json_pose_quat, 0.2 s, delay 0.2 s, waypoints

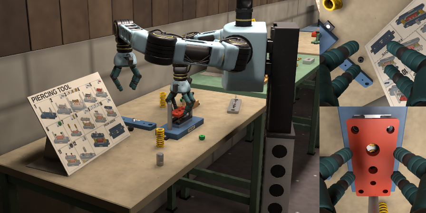R 307 -56 93, 0 0 -100, -94 34 0, 50, tips 19 -33 130, 19 33 131, -19 33 131, -19 -33 131. L 484 158 245, -1 0 -100, 86 51 0, 34, tips 19 25 131, 19 -25 131, -19 -25 131, -19 25 131. Base. Camera 12 1694 665, 21 -93 -30, -98 -21 -1
{"right": {"position": [0.307, -0.056, 0.093], "rotation": [0.001, 0.573, -0.820, -0.002], "gripper": 0.050, "thumb": [0.019, -0.033, 0.130], "index": [0.019, 0.033, 0.131], "middle": [-0.019, 0.033, 0.131], "ring": [-0.019, -0.033, 0.131]}, "left": {"position": [0.484, 0.158, 0.245], "rotation": [0.003, -0.495, -0.869, 0.001], "gripper": 0.034, "thumb": [0.019, 0.025, 0.131], "index": [0.019, -0.025, 0.131], "middle": [-0.019, -0.025, 0.131], "ring": [-0.019, 0.025, 0.131]}, "base": [0.000, 0.000, 0.000]}

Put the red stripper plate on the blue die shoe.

{"right": {"position": [0.307, -0.056, 0.089], "rotation": [-0.002, 0.573, -0.819, -0.002], "gripper": 0.035, "thumb": [0.019, -0.015, 0.127], "index": [0.019, 0.005, 0.123], "middle": [-0.019, 0.008, 0.125], "ring": [-0.019, -0.009, 0.125]}, "left": {"position": [0.484, 0.158, 0.246], "rotation": [-0.002, -0.495, -0.869, 0.002], "thumb": [0.019, 0.025, 0.132]}}
